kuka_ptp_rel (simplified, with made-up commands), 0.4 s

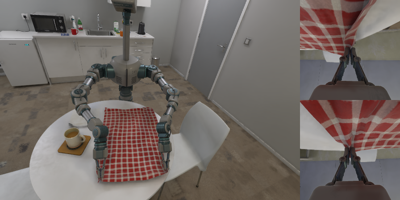R joints 96 20 -95 54 -124 47 -130, 829 -166 792, 72 0 -70, 0 100 0, 2. L joints 95 22 -92 54 56 -47 46, 832 191 792, 71 1 -70, 1 100 2, 3. Torso joints 203. Base. Camera 1241 -56 1562, -79 20 -57, 18 98 10

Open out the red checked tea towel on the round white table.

R: PTP_REL {A1 -1.80, A2 -5.16, A3 0.86, A4 -11.20, A5 4.64, A6 -2.91, A7 -7.70}
R: GRIP(4.6)
L: PTP_REL {A1 -1.72, A2 -5.01, A3 1.23, A4 -10.76, A5 3.93, A6 2.84, A7 -7.23}
L: GRIP(5.2)
